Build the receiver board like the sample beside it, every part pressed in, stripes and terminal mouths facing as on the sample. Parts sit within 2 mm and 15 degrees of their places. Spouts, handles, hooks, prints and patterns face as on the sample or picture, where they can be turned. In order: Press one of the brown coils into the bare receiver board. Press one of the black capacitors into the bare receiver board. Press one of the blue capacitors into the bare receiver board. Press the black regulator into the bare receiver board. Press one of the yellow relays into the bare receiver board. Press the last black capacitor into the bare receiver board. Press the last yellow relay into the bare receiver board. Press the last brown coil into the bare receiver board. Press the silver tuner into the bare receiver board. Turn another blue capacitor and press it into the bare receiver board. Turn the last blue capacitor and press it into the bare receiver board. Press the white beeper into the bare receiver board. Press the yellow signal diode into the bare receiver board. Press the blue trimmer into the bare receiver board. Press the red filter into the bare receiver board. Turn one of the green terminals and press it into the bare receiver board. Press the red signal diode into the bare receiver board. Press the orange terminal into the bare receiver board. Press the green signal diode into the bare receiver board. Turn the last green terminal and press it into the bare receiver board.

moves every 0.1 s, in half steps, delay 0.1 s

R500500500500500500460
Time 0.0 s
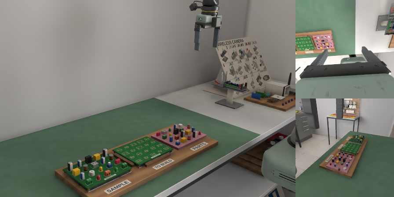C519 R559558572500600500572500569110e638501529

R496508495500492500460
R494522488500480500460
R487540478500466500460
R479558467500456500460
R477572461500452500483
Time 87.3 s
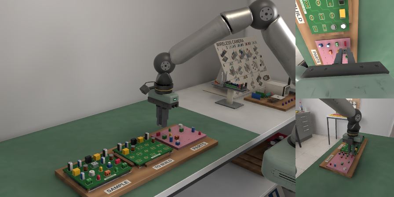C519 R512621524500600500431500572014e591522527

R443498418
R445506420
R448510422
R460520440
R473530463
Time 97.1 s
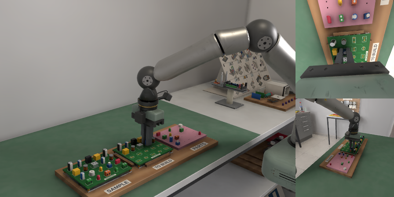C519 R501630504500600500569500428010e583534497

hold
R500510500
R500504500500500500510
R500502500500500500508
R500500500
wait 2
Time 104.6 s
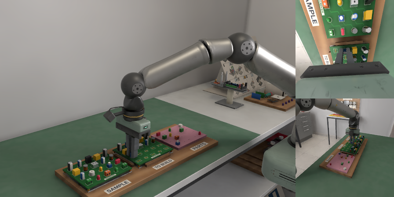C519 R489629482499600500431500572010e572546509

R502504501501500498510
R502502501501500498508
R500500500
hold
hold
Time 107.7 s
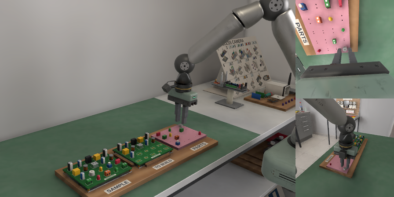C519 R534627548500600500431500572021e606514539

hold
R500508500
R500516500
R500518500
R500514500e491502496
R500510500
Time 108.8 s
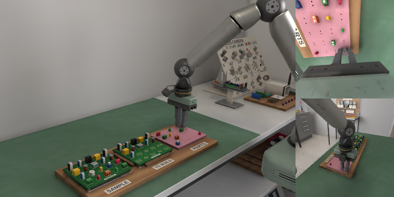C519 R534631548500600500431500572014e604515539

hold
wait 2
R500490500
R500478497
R492464487
R481458471
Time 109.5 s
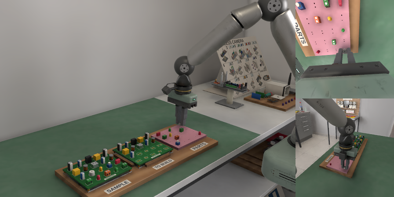C519 R534627547500600500431500572014e606514538

R465466449
R455480430
R449492420
R448496419
R447500421
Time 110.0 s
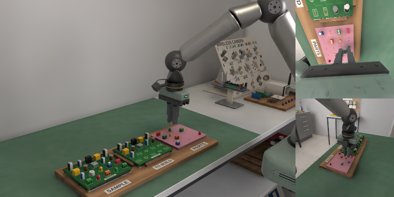C519 R522621528500600500431500572014e599516532

R448500419
R448500419
R448500419
R448500419
R446502418
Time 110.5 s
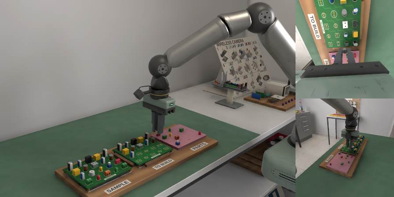C519 R507621506500600500431500572014e588525523

R448504419
R450508423
R461516439
R472524460
R487522480499498502500
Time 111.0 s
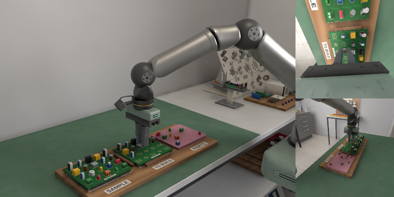C519 R495625488500600500431500572014e577537513

R496518495
R500510500
R500506500
hold
hold
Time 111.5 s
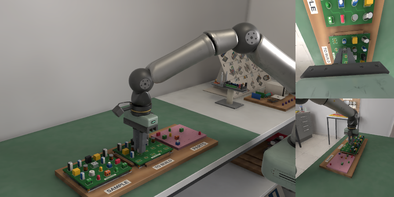C519 R495628487500600499430500572014e576538513

hold
R499500502
R498502503
hold
R500504500
R500506500
R500510500
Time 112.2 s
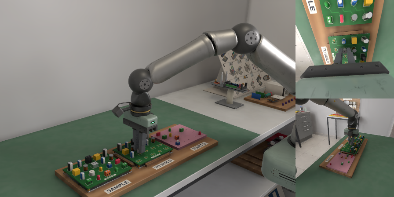C519 R495628488500600499430500572014e576539513

R500512500
R500512500
hold
hold
R500504500500500500510
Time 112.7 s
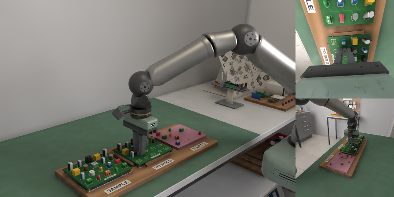C519 R495630488500600499430500572014e575539513

R500500500500500500507
hold
hold
hold
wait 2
R500484500
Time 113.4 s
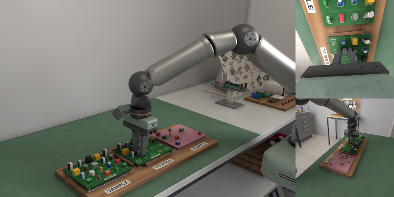C519 R495630488500600499430500572021e576539513

R504468505
R518464523
R536472546501500498496
R547482567
R556492576
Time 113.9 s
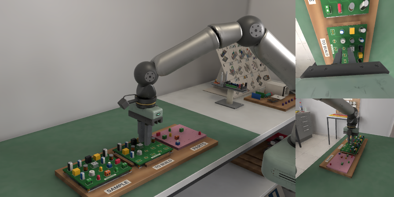C519 R500623495500600500430500572017e580533516

R559498581500502500500
R562500581
R562502581
R557504577501500498500
R547512564
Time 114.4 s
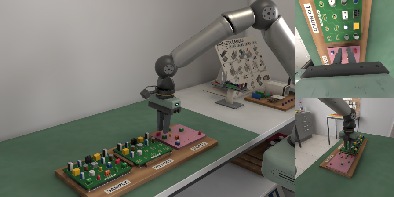C519 R518623519500600500431500572017e596519529

R534518548
R520518527
R507514510
hold
hold
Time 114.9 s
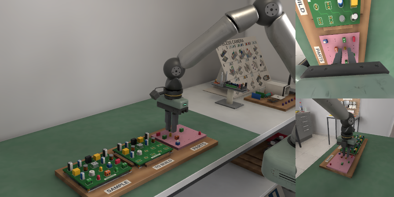C519 R523627526500600500431500572017e598517531

hold
hold
R500508500
R500518500
R499520502
R500518500e492506494
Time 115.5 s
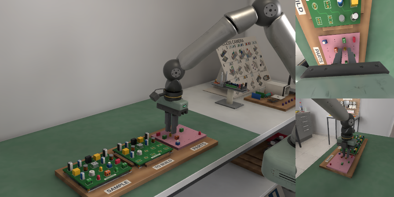C519 R523628526500600500431500572017e597518531

R500510500
hold
R500500500
R500500500500500500483
hold
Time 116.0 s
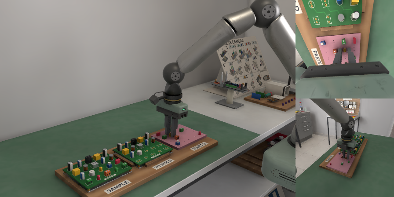C519 R523631526500600500431500572017e596519531

R500500500
hold
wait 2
R500490500
R500480497
R491468486
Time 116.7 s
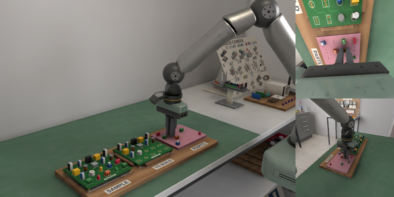C519 R523630526500600500431500572008e596519531

R478464469
R465474449
R454488434
R449498428
R449500428
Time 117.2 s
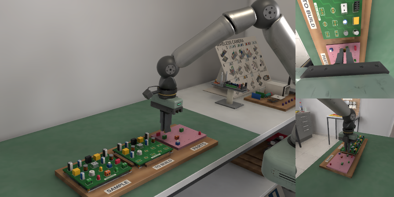C519 R514623513501600500431500572008e591522525

R449502428
R451504429
R461508439
R470514456499500502500
R482516477
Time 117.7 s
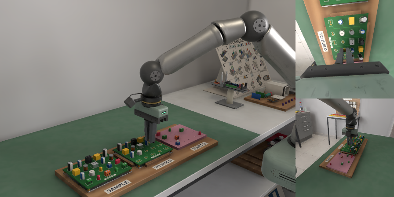C519 R502624495501600500431500572008e581532517

R493514492
R500510500
hold
hold
hold
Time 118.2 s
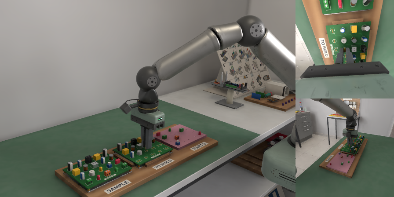C519 R500627493500600500431500572008e580533516

R500504500
R500506500
R502508501
R502510501
R500512500
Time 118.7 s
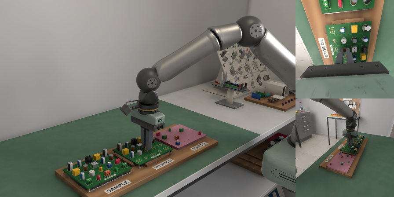C519 R501628493500600500431500572008e580533516

R500512500
R500508500
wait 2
R500504500500500500510
R500502500
R500500500
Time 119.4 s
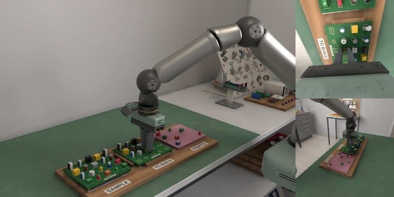C519 R500630493500600500431500572018e580534516

hold
hold
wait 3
R502486501
R508472506
R530474517
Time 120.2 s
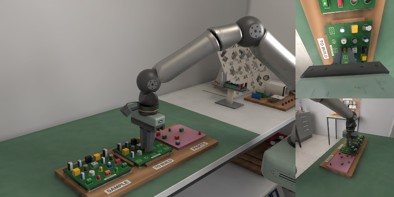C519 R501627493500600500431500572018e581532517

R551486528500500500503
R561494535
R561498535
R561500535
R562500534
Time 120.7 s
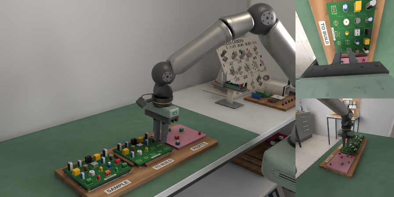C519 R515625502499600500431500572021e593520522

R559504531
R549508528
R531508518
R516508509
hold
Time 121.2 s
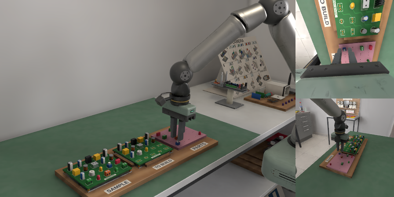C519 R528626509499600500431500572021e600515524

hold
hold
R500510500
R502520501
R500522500
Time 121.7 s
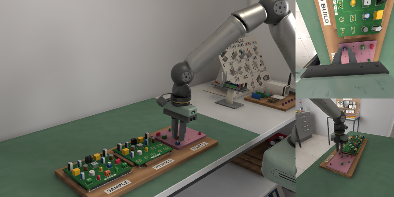C519 R528627509500600500431500572021e600515524

R500516500
R500510500
hold
hold
R500500500500500500479
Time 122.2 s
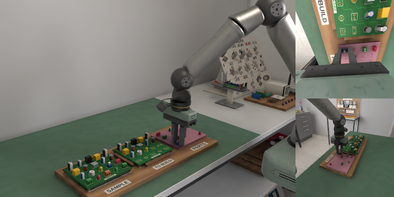C519 R528631509500600500431500572021e598517524

hold
hold
hold
hold
hold
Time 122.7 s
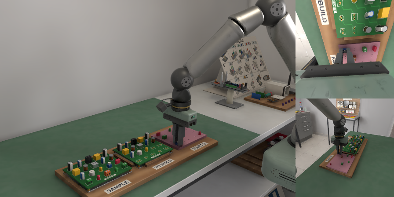C519 R528631509500600500431500572011e598517524

R500490500
R497478498
R483468493
R466466485
R454476478
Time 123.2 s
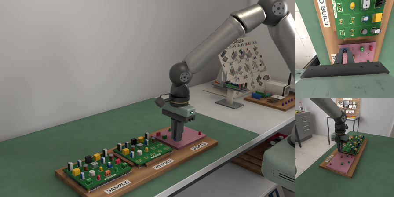C519 R524625507500600500431500572011e598516524

R446488475
R442498474
R445502474
R448508476500500500500
R455514480
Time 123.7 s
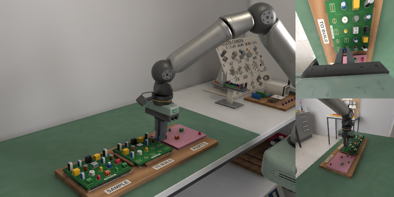C519 R509624500500600500431500572011e588525521

R474518488
R494516495
R500510500
R500506500
hold
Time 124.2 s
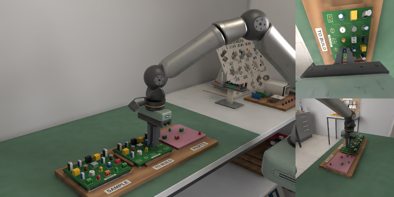C519 R506627499500600500431500572011e584528520

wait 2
R500502500
R500504500
R500508500
R502510501
R500512500
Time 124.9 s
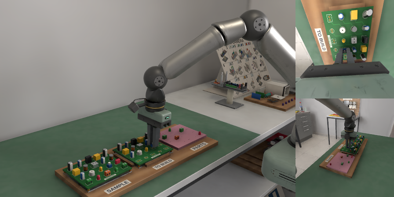C519 R506628499500600500431500572011e584529520

R500510500
R500508500
hold
hold
R500504500498500499510
R500500500498500499508
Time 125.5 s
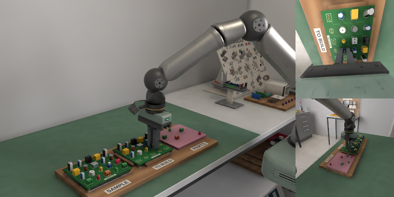C519 R506630499500600500431500572011e584529520

hold
hold
hold
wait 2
R500484500
R500470503
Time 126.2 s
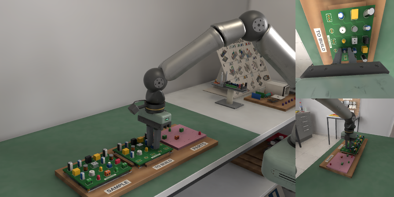C519 R506628499500600499431501572019e584529520

R504466515
R506474532
R510484544503500500500
R510494550
R509498552e512490514
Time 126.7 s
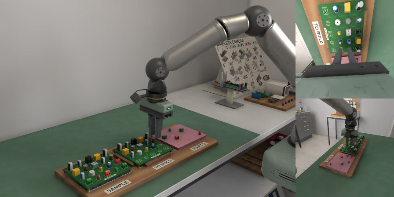C519 R508622508500600501431500572019e588525524

R510500554
R509502552
R510506554
R510512550
R510516544
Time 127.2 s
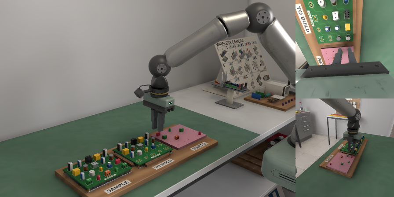C519 R511624522500600500431500572019e591523529

R504516528
R502514511
hold
hold
hold
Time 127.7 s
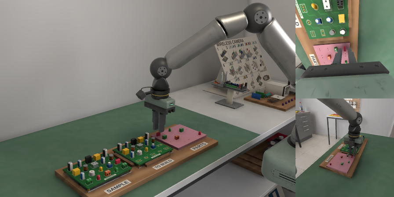C519 R512627526500600501431500572019e590524531

R500510500
R500518500
R500520500
R500518500
hold
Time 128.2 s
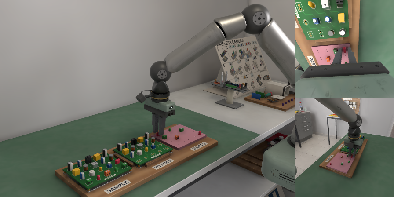C519 R512630526500600501431500572019e589525531

hold
R498500499500500500481
hold
R500500500
hold
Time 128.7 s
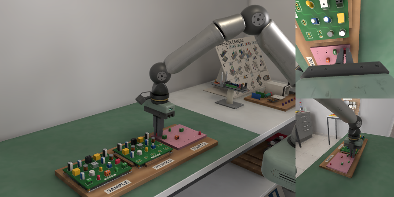C519 R511631526501600501431500572006e588525531

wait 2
R500490500
R500480497
R501468481
R501466461499500502500
R501476431
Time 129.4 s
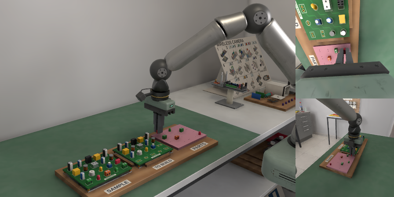C519 R512626523500600500431500572006e591523529

R502490410
R501504418
R500512443
R499516472
R500514490
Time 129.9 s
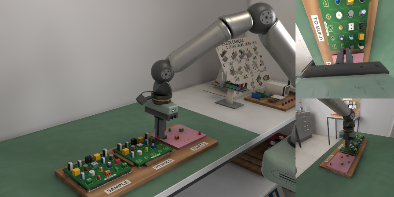C519 R512625505500600500431500572006e590523522

R500510500
R500506500
hold
hold
hold
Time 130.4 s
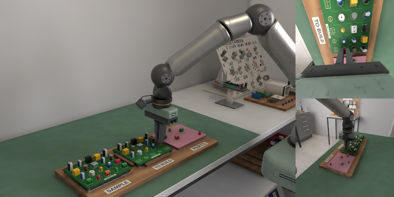C519 R512627504500600500431500572006e589524522

R499504502
R499506502
R499508502
R502510501
R502512501
R500512500
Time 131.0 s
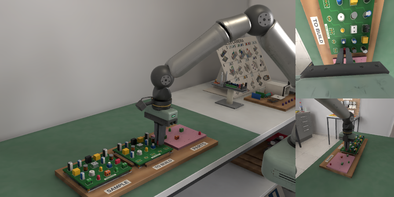C519 R512629504500600500431500572006e588525522

hold
hold
R500516500
R500520500
R500520500
hold
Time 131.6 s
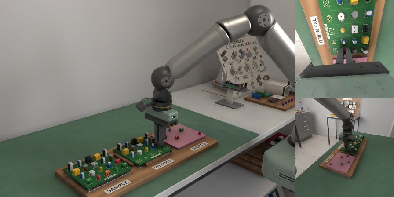C519 R512629504499600500431499572006e588525522

hold
R500512500
R500506500500498500511
R500502500
R500500500
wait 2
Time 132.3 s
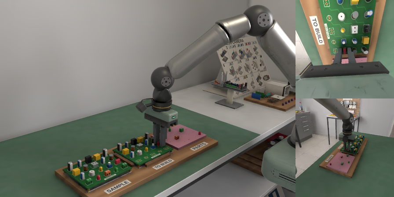C519 R512629504499600500430499572017e588525522

hold
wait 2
R500484500
R500472503
R506476519
R511488536498502499500
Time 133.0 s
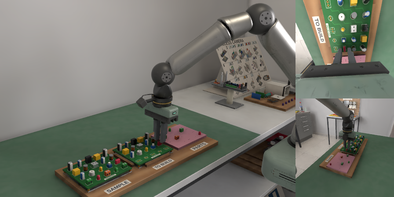C519 R512625506499600500430499572017e590523523

R516494546
R516500549
R516506549
R515508543
R510510530
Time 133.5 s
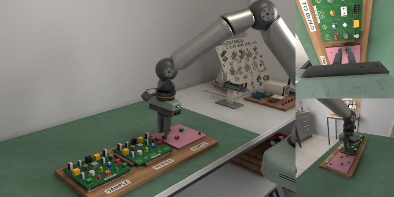C519 R517626518500600499431500572017e594520528

R504510515
R502508504
hold
hold
hold
R498508499
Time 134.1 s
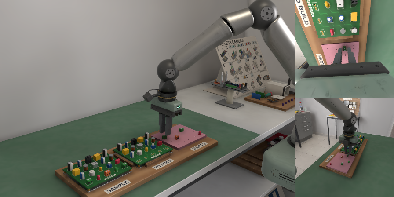C519 R517627520500600499431500572017e594520529

R498516499
R500518500
R500516500
hold
hold
